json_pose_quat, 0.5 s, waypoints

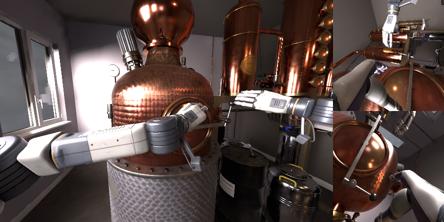R 613 -454 1500, 99 -13 -4, 14 95 26, 96, tips 15 -12 123, 21 106 124, 4 106 125, -12 107 122, -28 104 103. L 564 -165 1435, 91 -21 -36, -5 80 -59, 96, tips 16 12 123, 21 -106 124, 4 -106 125, -13 -107 121, -28 -103 103. Base. Camera 141 -11 1541, 98 -11 -13, -11 -99 0
{"right": {"position": [0.613, -0.454, 1.500], "rotation": [0.691, 0.143, 0.707, 0.046], "gripper": 0.096, "thumb": [0.015, -0.012, 0.123], "index": [0.021, 0.106, 0.124], "middle": [0.004, 0.106, 0.125], "ring": [-0.012, 0.107, 0.122], "little": [-0.028, 0.104, 0.103]}, "left": {"position": [0.564, -0.165, 1.435], "rotation": [0.506, -0.189, 0.804, -0.250], "gripper": 0.096, "thumb": [0.016, 0.012, 0.123], "index": [0.021, -0.106, 0.124], "middle": [0.004, -0.106, 0.125], "ring": [-0.013, -0.107, 0.121], "little": [-0.028, -0.103, 0.103]}, "base": [0.000, 0.000, 0.000]}

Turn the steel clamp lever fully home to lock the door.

{"right": {"position": [0.610, -0.455, 1.500], "rotation": [0.690, 0.143, 0.708, 0.045], "index": [0.021, 0.105, 0.124], "middle": [0.004, 0.106, 0.126]}, "left": {"position": [0.565, -0.165, 1.435], "rotation": [0.505, -0.189, 0.805, -0.249], "thumb": [0.015, 0.012, 0.123], "ring": [-0.013, -0.106, 0.122], "little": [-0.028, -0.105, 0.102]}}
